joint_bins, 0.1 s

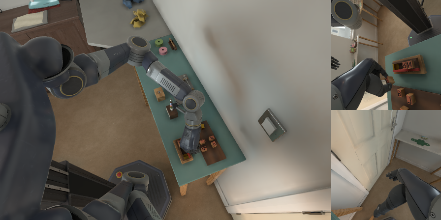R joints -47 27 79 141 -28 -106 33, 345 -328 239, 41 27 -87, 19 -96 -20, 96, tips 15 -12 123, 21 106 124, 4 106 125, -13 107 122, -28 104 102. L joints 28 67 -102 81 103 -57 -110, 425 -11 83, 33 -27 -90, 81 57 13, 8, tips 15 -30 124, 15 -61 126, 6 -44 63, -10 -41 57, -21 -40 52. Torso joints 691. Base. Camera 281 -225 855, 10 49 -86, 94 -32 -8

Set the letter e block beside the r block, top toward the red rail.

126 127 130 128 129 129 129 255 128 128 128 128 128 128 128 128 128 128 128 128 128 128 128 126 129 127 129 128 115 106 0 128 128 128 128 128 128 128 128 128 128 128 128 128 128 128 129 128 128 128
